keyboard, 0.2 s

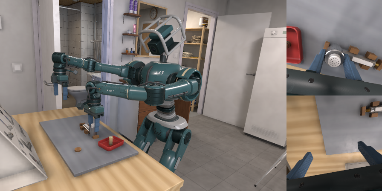R -449 293 1058, 0 100 -1, 71 -1 -70, 110. L -219 404 899, 1 100 0, -71 0 70, 43. Base. Camera 467, 2 24 97, 100 -7 0

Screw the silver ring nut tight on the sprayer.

L> e12 x10
